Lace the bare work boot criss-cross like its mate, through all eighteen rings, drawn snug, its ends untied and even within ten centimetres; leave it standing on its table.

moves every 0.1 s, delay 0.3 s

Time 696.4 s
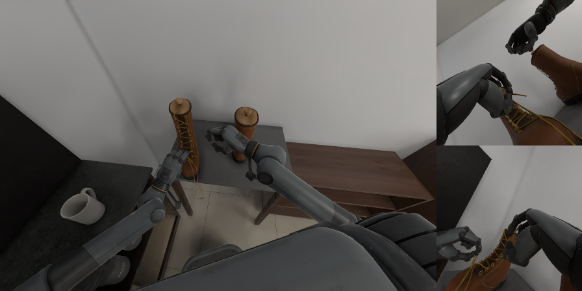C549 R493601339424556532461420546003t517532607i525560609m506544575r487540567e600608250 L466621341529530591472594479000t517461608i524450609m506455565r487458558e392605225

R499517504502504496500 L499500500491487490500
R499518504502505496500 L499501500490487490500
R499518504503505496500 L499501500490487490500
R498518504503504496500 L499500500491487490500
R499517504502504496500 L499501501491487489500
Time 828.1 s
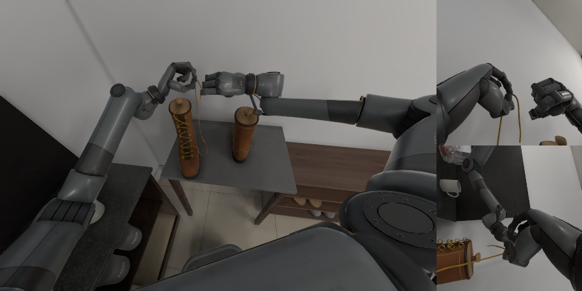C549 R490567367419537545442446440004t517532607i525561609m506544575r487540567e604547302 L481559377596518521496583445000t517461608i524450608m506456565r487458558e410595274

hold
hold
hold
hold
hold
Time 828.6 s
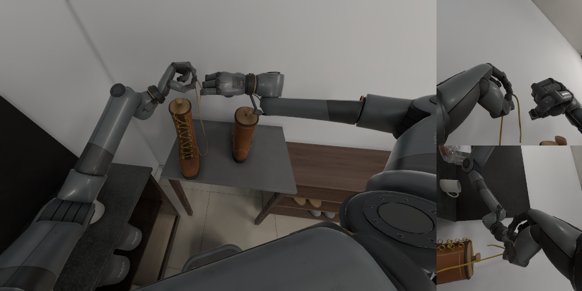C549 R490567367419537545442446440004t517532607i525561609m506544575r487540567e604547302 L481559377596519521496583445000t517461608i524450608m506456565r487458558e410595274

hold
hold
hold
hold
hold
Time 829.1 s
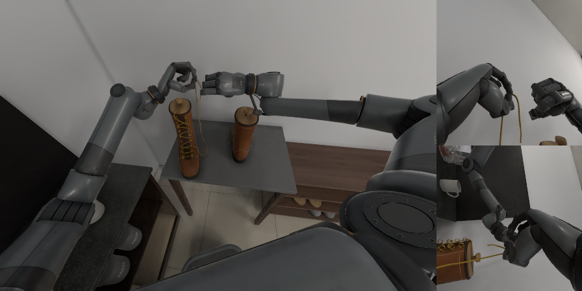C549 R490567367419537545442446439004t517532607i525561609m506544575r487540567e604547302 L481559377596519521496583445000t517461608i524450608m506456565r487458558e410595274

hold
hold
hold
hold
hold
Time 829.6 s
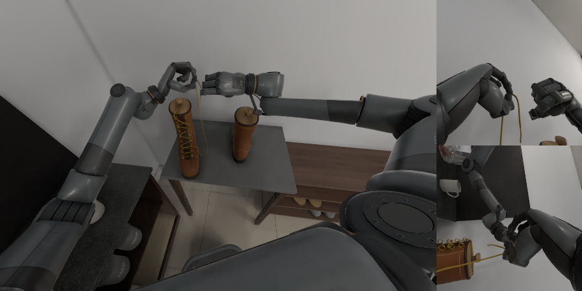C549 R490567367419537545442446439004t517532607i525561609m506544575r487540567e604547302 L481559377596519521496583445000t517461608i524450608m506456565r487458558e410595274

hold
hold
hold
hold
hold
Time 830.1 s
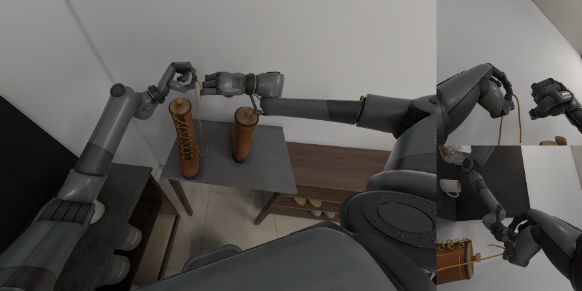C549 R490567367419537545442446439004t517532607i525561609m506544575r487540567e604547302 L481559377596519521496583445000t517461608i524450608m506456565r487458558e410595274

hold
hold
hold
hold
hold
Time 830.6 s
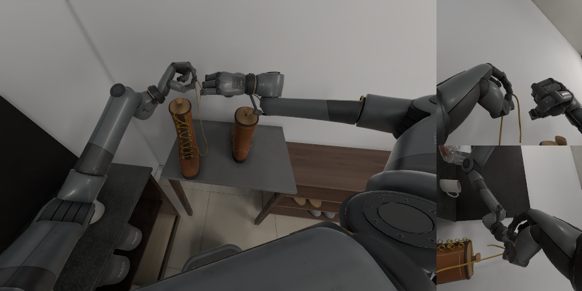C549 R490567367419537545442446439004t517532607i525561609m506544575r487540567e604547302 L481559377596519521496583445000t517461608i524450608m506456565r487458558e410595274

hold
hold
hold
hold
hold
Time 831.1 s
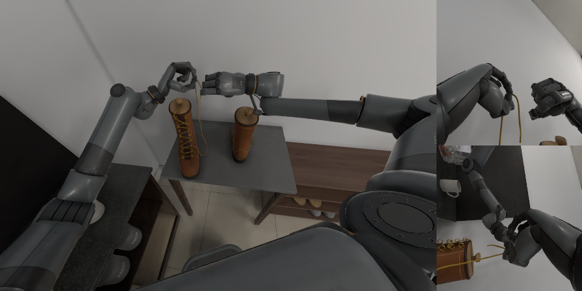C549 R490567367419537545442446439004t517532607i525561609m506544575r487540567e604547302 L481559377596519521496583445000t517461608i524450608m506456565r487458558e410595274

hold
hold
R500500498t500501500
R501501492499501503500t500503499i500498499
R502503484499502506500t501505499i500496499m500500497r500500498
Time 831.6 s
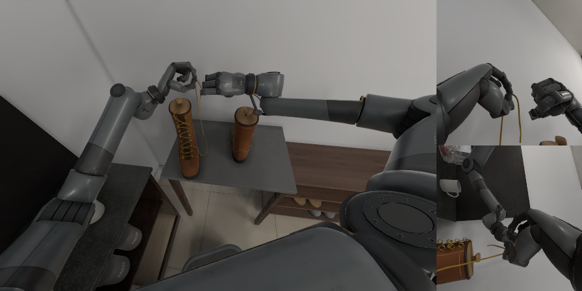C549 R490567367419537545442446439004t517532607i525561609m506544575r487540567e604547302 L481559377596519521496583445000t517461608i524450608m506456565r487458558e410595274

R504505473498504510500t500501500i500499500m500500501r500501500
R504506463498505514500t500502499i500498499m500500499r500500499
R504507458497506516500t499498501i500501501m500500502r500500501e518507475
R502508459496508516500e515506478
R498511468495509515500
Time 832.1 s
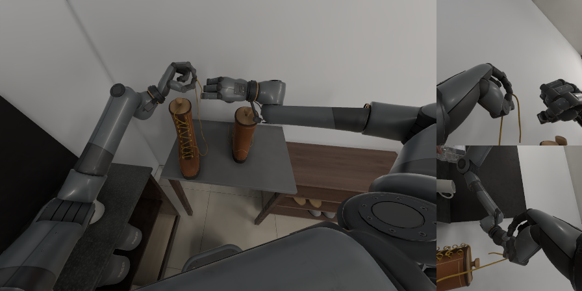C550 R491568361417531547445440442000t518535607i525558608m506544573r487540566e608549297 L481559377596518521496583445000t517461608i524450608m506456565r487458558e410595274

R493515478494510515500
R487520491494510515500
R482524502493511514500
R480527508492512512500e480553508
R479527509492512511500
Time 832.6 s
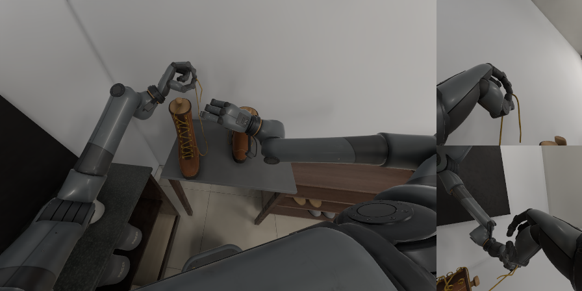C549 R490573343420511559457421456002t517533608i525559609m506544575r487540566e614557288 L481559377596518521496583445000t517461608i524450608m506456565r487458558e410595274

R479526510492512511500
R479525510491512510500
R480524510490513509500
R480523510490513509500
R481523510489513508500
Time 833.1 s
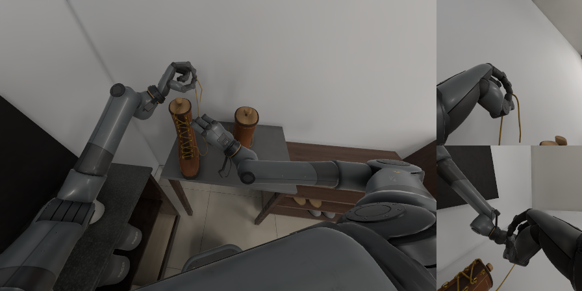C549 R480587347433502574471407477002t517533608i525559609m506544575r487540566e603586291 L481559377596519521496583445000t517461608i524450608m506456565r487458558e410595274

R482523510489513508500e465529493
R485521512489513507500e465525494
R488520514488513506500e467522493
R490521516487513506500e467519492
R492520517487513506500e468515493
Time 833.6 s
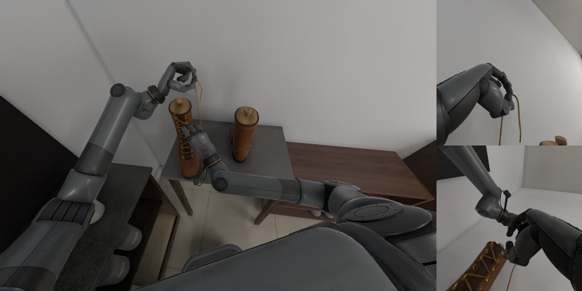C549 R470601353452508587484401501002t517533608i525559609m506544575r487540566e584607288 L481559377596519521496583445000t517461608i524450608m506456565r487458558e410595274

R494518516489512504500
R495514513491510503500
R497509508493506502500
R498504504496503501500
hold
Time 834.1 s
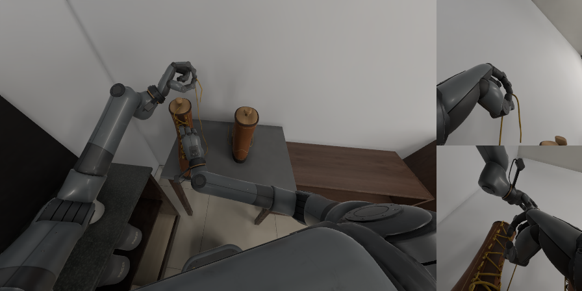C549 R466612362472524593498403525002t517533608i525559609m506544575r487540566e567616284 L481559377596519521496583445000t517461608i524450608m506456565r487458558e410595274

hold
hold
hold
hold
R500500500
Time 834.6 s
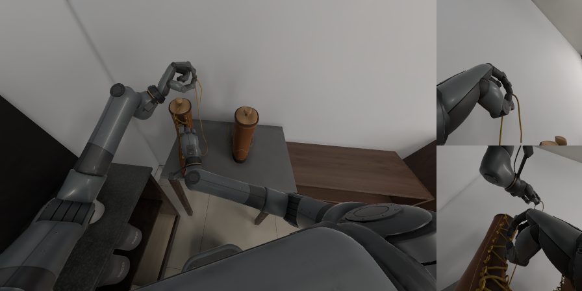C549 R465615365478530593502405531002t517533608i525559609m506544575r487540566e562617283 L481559377596519521496583445000t517461608i524450608m506456565r487458558e410595274

hold
hold
R500502503500501502500
R500504506499502504500
R500505509499503505500
R499506511499503505500
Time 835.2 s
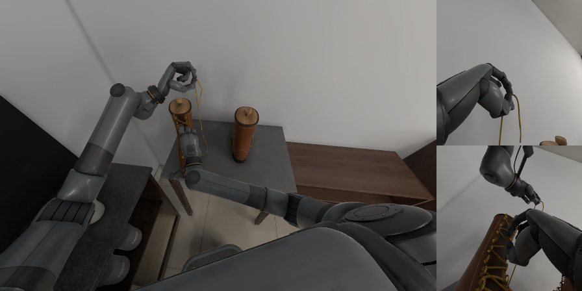C549 R465615365478530593502405531002t517533608i525559609m506544575r487540566e562617283 L481559377596519521496583445000t517461608i524450608m506456565r487458558e410595274

R499505510
R499503507
hold
hold
hold
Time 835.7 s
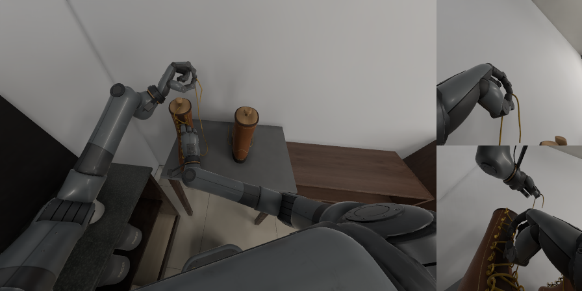C549 R465618369479529593510406532002t517533608i525559609m506544575r487540566e557618284 L481559377596518521496583445000t517461608i524450608m506456565r487458558e410595274

R500500501
R500500502
R499500503
R499501503
R500500500t501500500
hold
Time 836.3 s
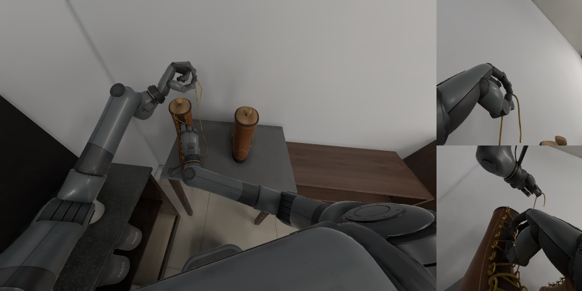C549 R465618371479529593510406532002t517533608i525559609m506544575r487540566e557617285 L481559377596519521496583445000t517461608i524450608m506456565r487458558e410595274

Ri500501500
hold
hold
R500500500
hold
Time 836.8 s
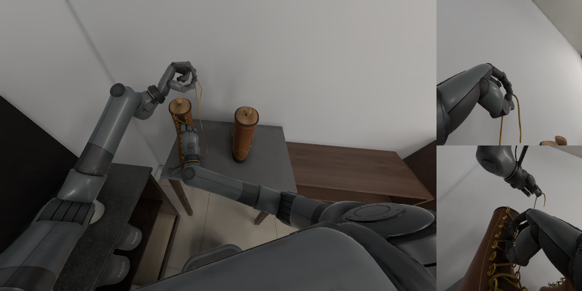C549 R465618371479530593510406532002t517533607i525559609m506544575r487540566e557618285 L481559377596519521496583445000t517461608i524450608m506456565r487458558e410595274

hold
hold
R500501501t500501500
hold
Rt500504500i500496500
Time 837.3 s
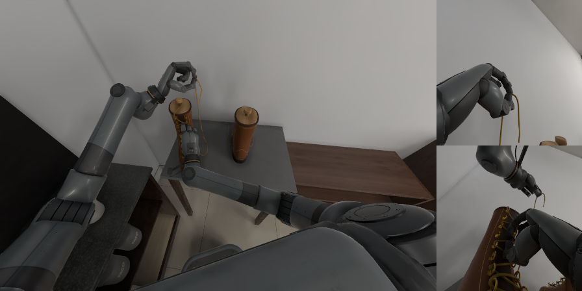C549 R465618371479529593510406532002t517533607i525559609m506544575r487540566e557618285 L481559377596519521496583445000t517461608i524450608m506456565r487458558e410595274

Rt500505500
Ri500495500
R499500501t500504500i500495500
Rt500503500i500495500
R500500501t500503500i499495500
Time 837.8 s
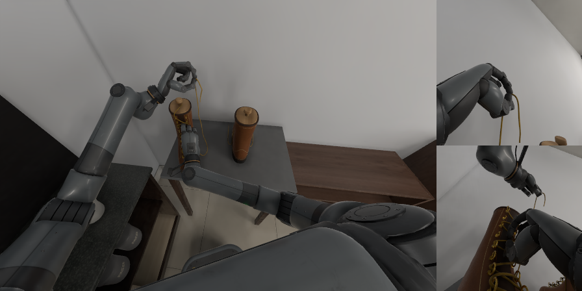C549 R465618371479530593510406532000t517536607i525557609m506544575r487540566e556618285 L481559377596519521496583445000t517461608i524450608m506456565r487458558e410595274

Rt500504500i499495499
Rt500504500i499495499
Rt501505500
Rt501505499
Rt501503498i500497498
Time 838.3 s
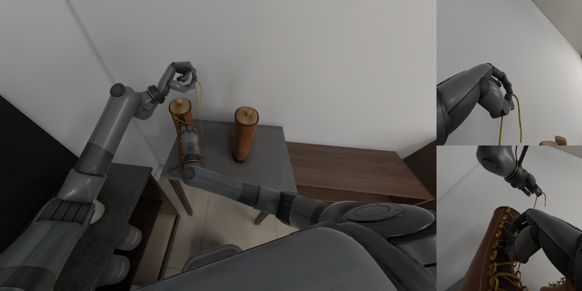C549 R465618371479529593510406532000t517540608i524550609m506544575r487540566e556617285 L481559377596518521496583445000t517461608i524450608m506456565r487458558e410595274

Rt501506497i499494496m500500497r500500497
hold
Rm500500497r500500497
Rt502505497m500500497r500500497
Rm500500497r500500497
Rm500500497
Rm500500497r500500497
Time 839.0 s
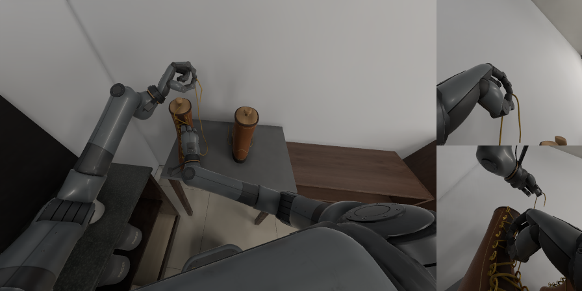C549 R465618371479529593510406532000t516542608i524549609m506544572r487540563e556618285 L481559377596518521496583445000t517461608i524450608m506456565r487458558e410595274

Rm500500497r500501498
Rm500500497r500501498
Rr500501499
Rr500501499
R500500500
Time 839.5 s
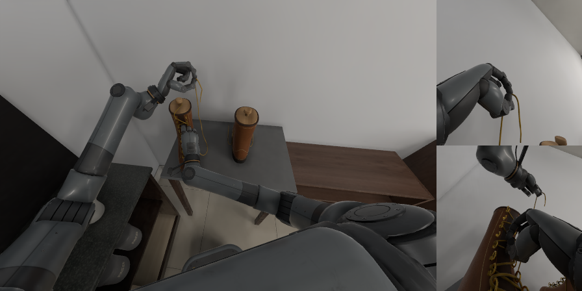C549 R465618371479529593510406532000t516542608i524549609m506544567r487541559e556617285 L481559377596518521496583445000t517461608i524450608m506456565r487458558e410595274

R500500499
R501500499
R501499498
R500499499
R500499499500500501500i500495497
hold
R500500500
